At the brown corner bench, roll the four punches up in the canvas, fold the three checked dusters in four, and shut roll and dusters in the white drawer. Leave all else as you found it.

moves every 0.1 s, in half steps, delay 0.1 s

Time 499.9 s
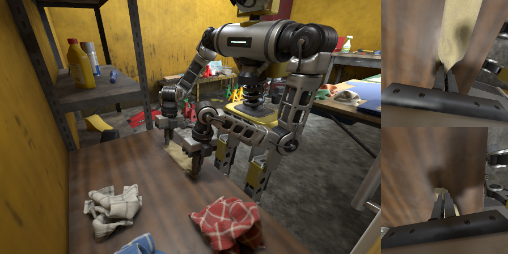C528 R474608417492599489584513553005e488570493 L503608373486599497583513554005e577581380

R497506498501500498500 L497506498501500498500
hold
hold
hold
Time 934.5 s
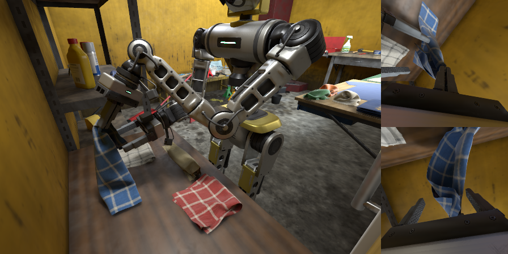C528 R444573369418521447555500416100e505580466 L440554358448579468462445426003e522559371

hold
hold
R492500505500500500490
R486500508500500500481
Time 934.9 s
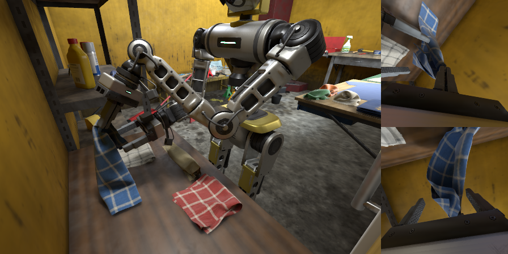C528 R444573369418521447555500416100e505580466 L440554358448579468462445426003e522559371

R490500513
R498500515501500503490
R504500516
R507500519500500500487
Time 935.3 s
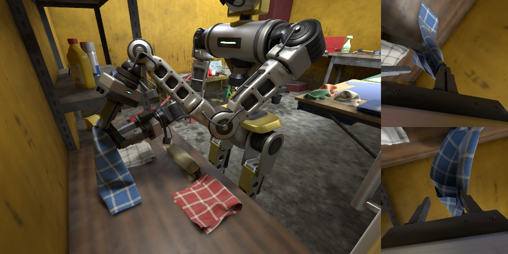C528 R442573372418520447555500416071e504580469 L440554358448579468462445426003e522559371

R506500520
R503498518
R503498511
hold
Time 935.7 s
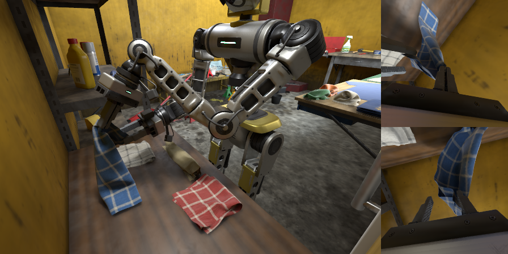C528 R443572375418520446555500416058e505581472 L440554358448579468462445426003e522559371

hold
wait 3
R498500508500504500500
R494500517500506500503
R492500521500506500500
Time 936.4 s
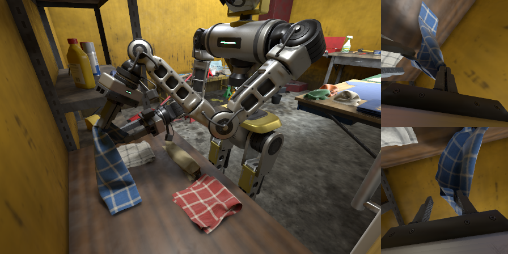C528 R443572377417521448553500415060e506581473 L440554358448579468462445426003e522559371

R493500519500506500500
R493500519500506500500
R493500519500506500503
R491500518500506500500
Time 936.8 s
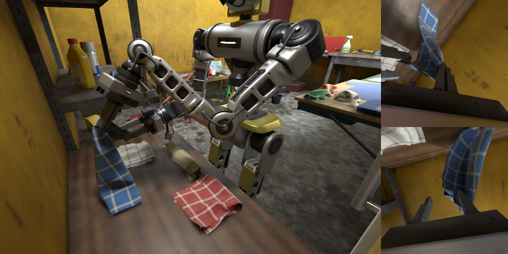C528 R441572381415521452549500413064e507581475 L440554358448579468462445426003e522559371

R490500517500506500500
R489500519500506500500
R491500518500504500500
R495500511500502500500
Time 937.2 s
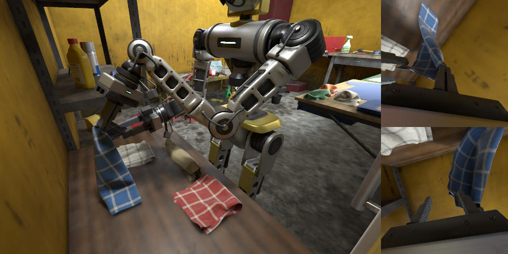C528 R439572385413521455546500411064e507581476 L440554358448579468462445426003e522559371

R498500503500502500503
hold
hold
hold
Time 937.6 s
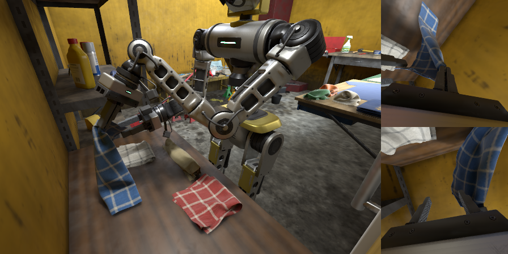C528 R439572386412521456545500410067e508581476 L440554358448579468462445426003e522559371

hold
R499496497510496503496
R499490495518494509494e476498502
R499488495520494510500
R499490495520496510500
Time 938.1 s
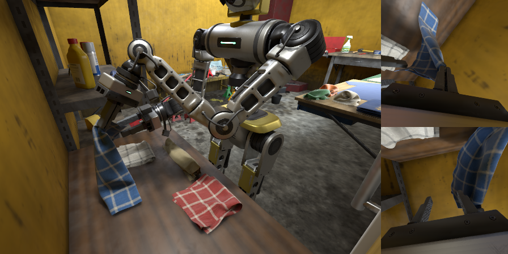C528 R438571385413521456547510412061e505581476 L440555358448579468462445426003e522559371

R497490493522496511500
R497492493522494511495
R497492493522494511500
R498492492522494511494
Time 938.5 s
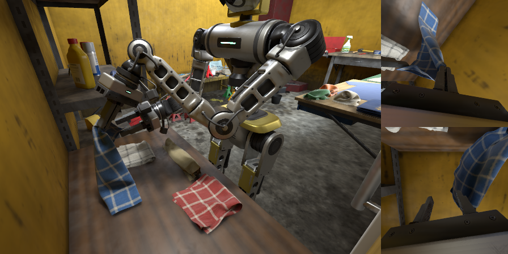C528 R438569384413521456549529418056e500580475 L440554358448579468462445426003e522559371

R498494492520494510500
R498494492520494510494
R499494490522496511500
R499494490522496511493
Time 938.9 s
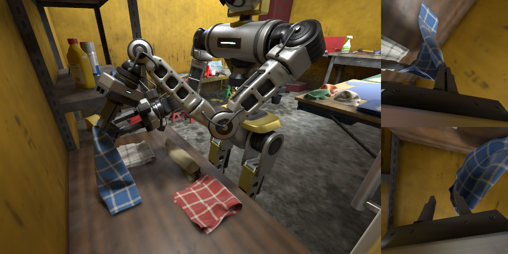C528 R438567382413521456549546426044e496579474 L440554358448579468462445426003e522559371

R498494487520494510500
R498498487520494510493
R498496487520496512500
R500496488519496511500e479492492
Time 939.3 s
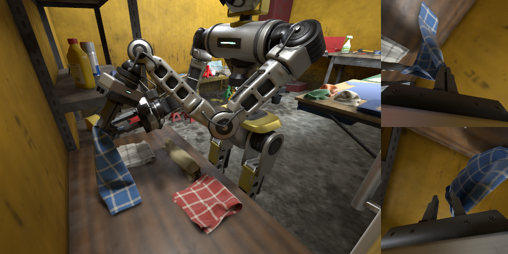C528 R437567379413521456547561436030e493578472 L440554358448579468462445426003e522559371

R500498493511496505500e484494495
R499500497504498500500
R500500500
hold
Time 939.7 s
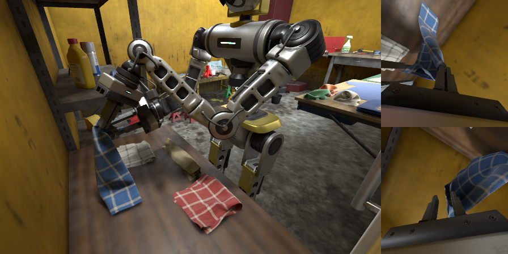C528 R437566378413521455547565441030e491577471 L440554358448579468462445426003e522559371

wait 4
R499500497500500500493
R500502496500500500486
R500502493
R501502494500500500493
